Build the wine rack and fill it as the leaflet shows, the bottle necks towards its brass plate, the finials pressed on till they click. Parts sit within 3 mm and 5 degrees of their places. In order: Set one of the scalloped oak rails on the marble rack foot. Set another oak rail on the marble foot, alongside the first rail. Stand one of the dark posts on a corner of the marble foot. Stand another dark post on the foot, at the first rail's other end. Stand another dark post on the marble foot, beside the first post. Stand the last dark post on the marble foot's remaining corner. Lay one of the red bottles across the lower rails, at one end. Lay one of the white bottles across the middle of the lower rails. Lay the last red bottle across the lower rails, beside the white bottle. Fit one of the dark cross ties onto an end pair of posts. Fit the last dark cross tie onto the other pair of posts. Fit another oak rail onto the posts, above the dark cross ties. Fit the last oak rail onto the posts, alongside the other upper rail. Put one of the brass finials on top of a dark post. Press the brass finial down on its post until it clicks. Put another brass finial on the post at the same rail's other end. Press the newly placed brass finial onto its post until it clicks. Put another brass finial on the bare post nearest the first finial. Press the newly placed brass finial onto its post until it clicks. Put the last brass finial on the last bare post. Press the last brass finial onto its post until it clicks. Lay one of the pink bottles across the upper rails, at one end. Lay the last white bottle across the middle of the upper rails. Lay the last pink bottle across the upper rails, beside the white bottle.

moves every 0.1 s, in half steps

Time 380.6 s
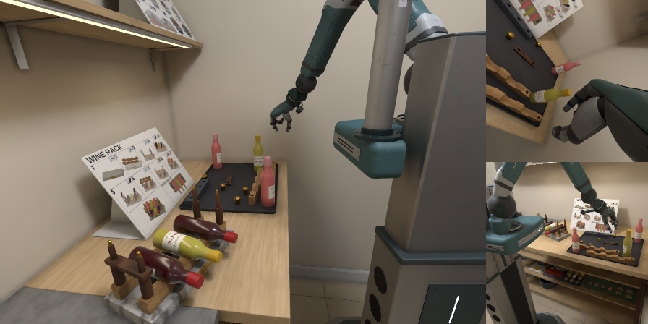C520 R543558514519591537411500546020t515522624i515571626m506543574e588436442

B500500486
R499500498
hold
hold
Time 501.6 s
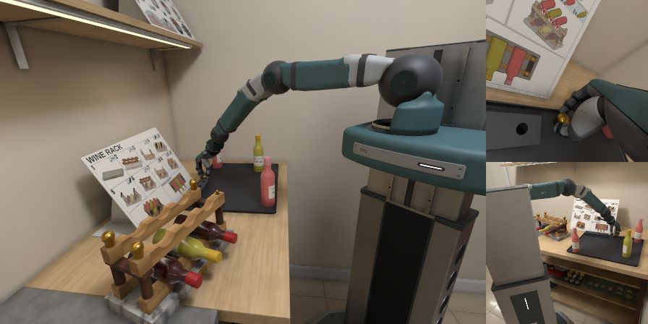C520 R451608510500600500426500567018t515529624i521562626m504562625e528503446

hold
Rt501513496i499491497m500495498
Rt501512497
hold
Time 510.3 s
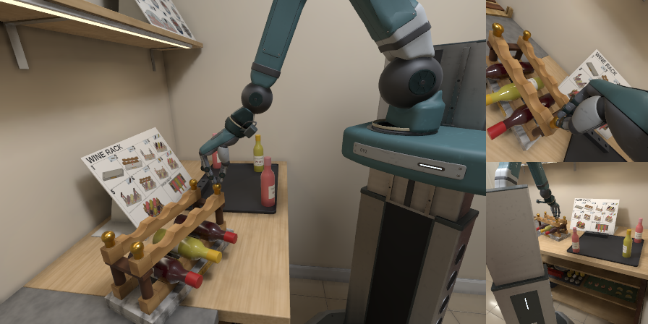C520 R480565399500600500401500513000t515539624i521551625m504551625e548433394

hold
Rt500506497i500495498m500498499
Rt500507497i500493498
R500504500t500503499i500496499m500499500
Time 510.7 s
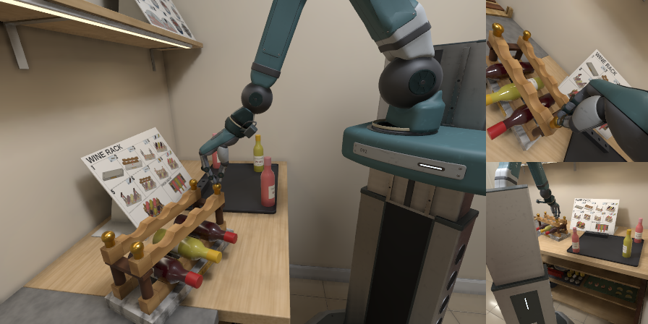C520 R480565399500600500401500513000t515542624i522551625m504549625e548433394

R500510500
R500516500i499497499
R502520500
R502526499t501513495i499492497m500499500
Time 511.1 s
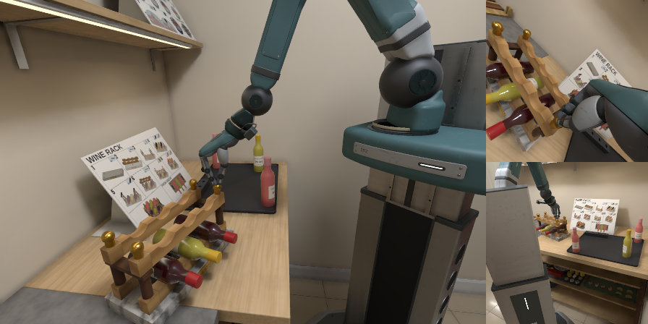C520 R480566400499600500401499513000t515540625i521550626m504547623e547434394

R502532499t503521491i498486494m501496498
R504536499t503526488i498483492m501495498
hold
hold
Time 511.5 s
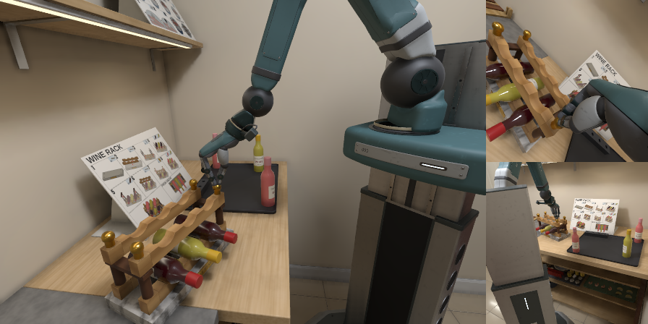C520 R479566399498600500401498513000t514541624i520550626m505546623e546435394

R504506501t504525489m500496498
R504478499t503515493i500492496m500503500
R499448489502494500500t501493499i501509500m499514502
R502434478507486506500t501478501i501521500m499523502
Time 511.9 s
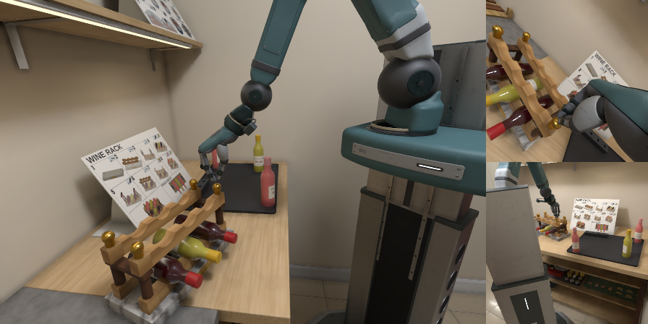C520 R479561399499600501401499512000t515543623i521552625m505551624e552432393

R501462465512478509500t500478502i501520501m500519502
R495498455513472512500i500515500m500514500
R492522450515470512500
R495528447515468514500
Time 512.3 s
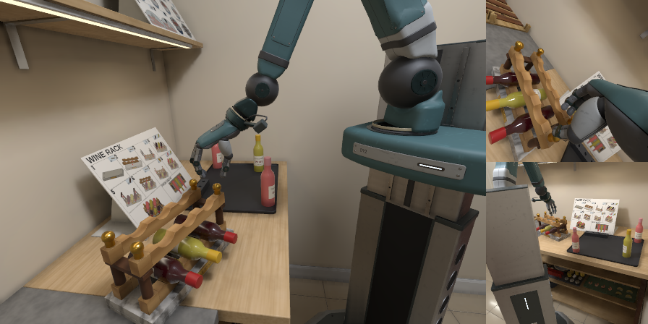C520 R479558391491599509401491493035t515522625i522572625m504572625e554430390

R497530446517468515500m500501500
R497530446516468517500
R496530445516470517500
R497532446516470517500
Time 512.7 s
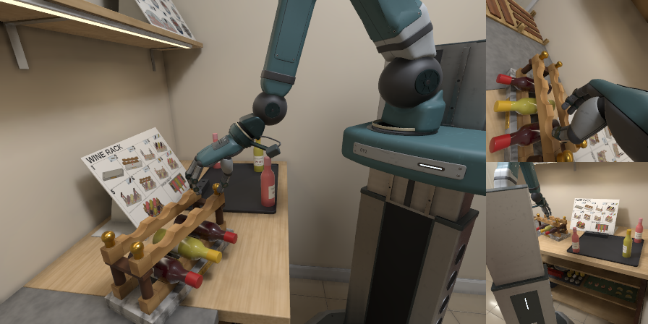C520 R477564381476595518407483469037t515521625i521573625m504573625e545435386

R497532446516472517500
R497532446516472519500
R497532446516472519500
R498532444516472519500
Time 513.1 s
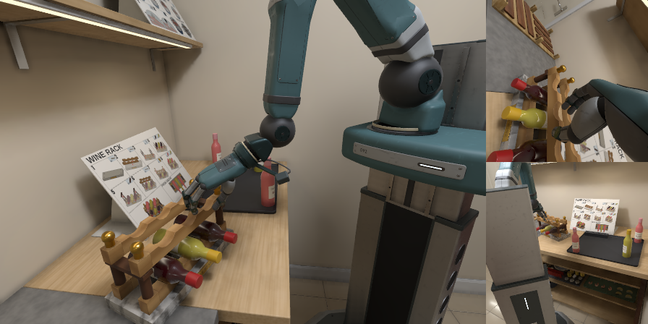C520 R476571370460589523418477448037t515521625i521573625m504573625e536442379

R498532444518472519500
R497534446517472521500
R499536446517474521500
R498536444517474523500
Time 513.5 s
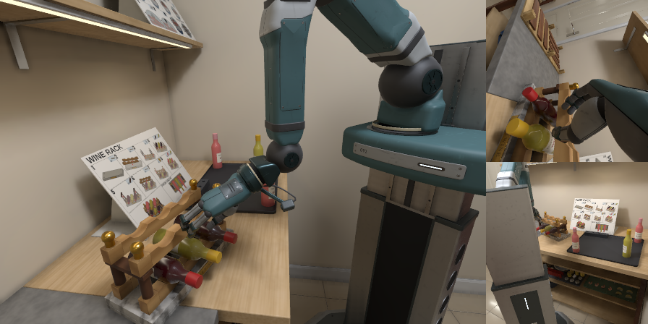C520 R475577359443579524434474429037t515521625i521573625m504573625e527453371

R498534444517474523500
R498534444517476523500
R498532450515478522500
R498528458512482519500
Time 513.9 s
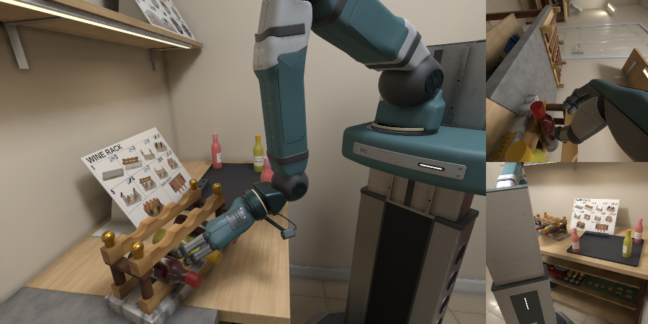C520 R473584348427565522452475416037t515521625i521573625m504573625e521466362

R501516473
R501506488501496502500
hold
hold
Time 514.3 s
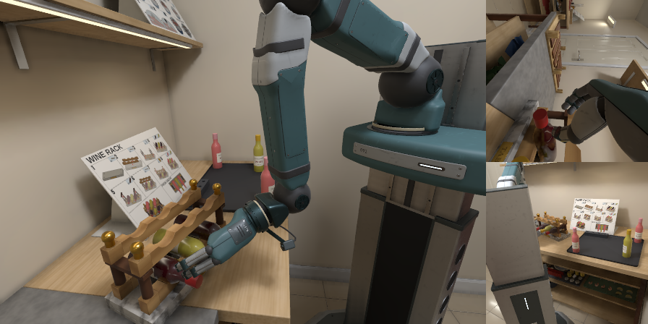C520 R473586345424561520457475413037t515521625i521573625m504573625e520470359

R500500500
hold
R500508502
R500522502
R500536500
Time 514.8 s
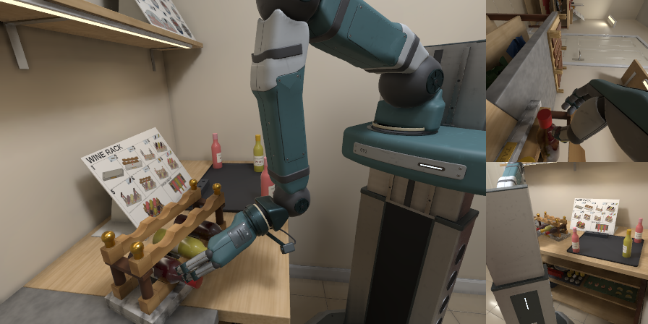C520 R473589345424561521457475413037t515521625i521573625m504573625e519472359

R502542500
R501538502
R501534502
R500524500
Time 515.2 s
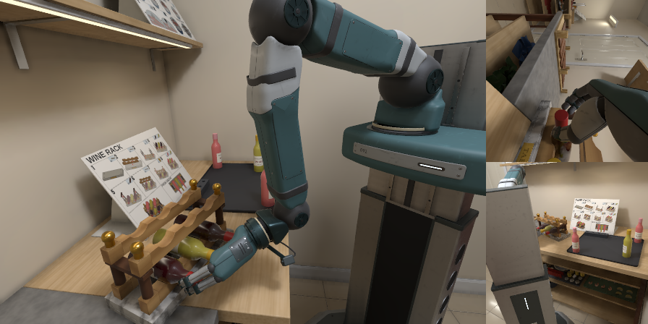C520 R473597345424561521456475414037t515521625i521573625m504573625e516480358

R500512500500500500500
hold
hold
hold
Rt500512500i500488500m500488500
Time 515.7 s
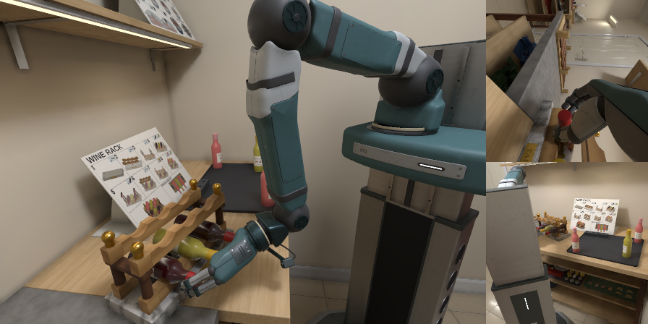C520 R473597345424561521456475414037t515521625i521573625m504573625e515481358

hold
Rt500503499i500497500m500498500
Rt501505498i499499499m500500499
Rt501512496i499496498m500498498
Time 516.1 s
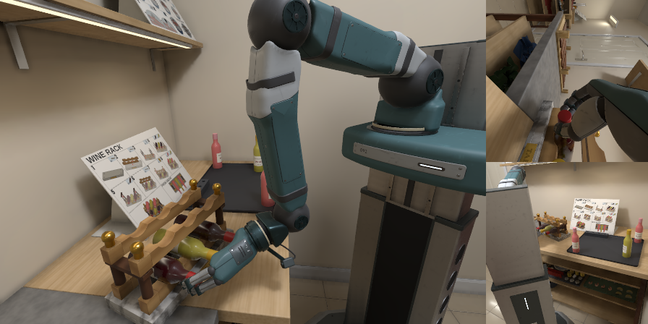C520 R473597345424561521457475414022t515529624i521565625m504567625e515481358

Rt502518495i499490497m500494498
Rt501513496i500492497m500495498
Rt501510497i500493498
hold
Ri500494499
hold
R502500499
R505500497
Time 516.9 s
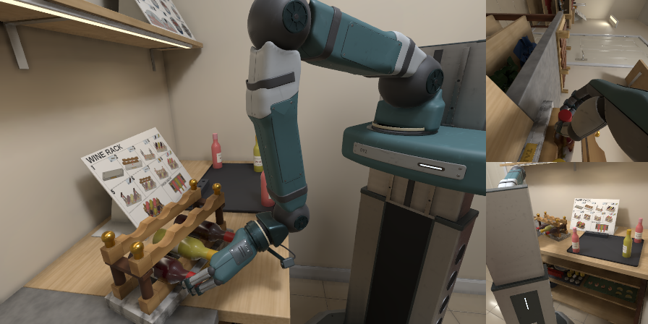C520 R473597345424561521457475414019t515531624i522564625m504566625e515481357

hold
R504500499
hold
hold
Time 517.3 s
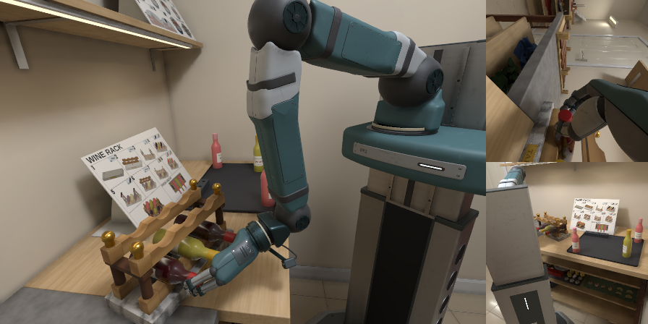C520 R474598345424561520457475413019t515531624i522564625m504566625e516482357

R500498500
Rt500509498i499495498m500496499
Rt500504499i500498499m500498499
Rt500499500i500501500m500501500
Rt500497500i500503500m500503500
Rt500496500i500505500m500505500
Rt500492500i500508500m500507500
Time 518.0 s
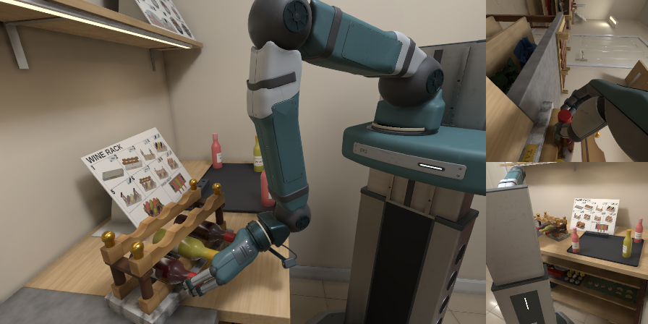C520 R474597345423561520457475413025t515528624i521567625m504569625e516481357

Ri500506500m500503500
Rm500501500
hold
hold
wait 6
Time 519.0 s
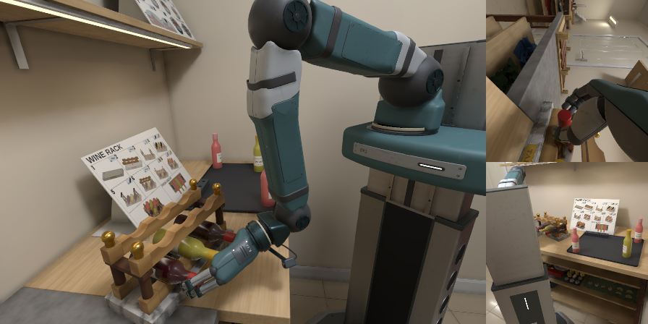C520 R474597345423561520457475413037t515521624i521573625m504573625e516481357

R500472500
R501442502501500502500
R507422512500500506500
R514424526501502513500
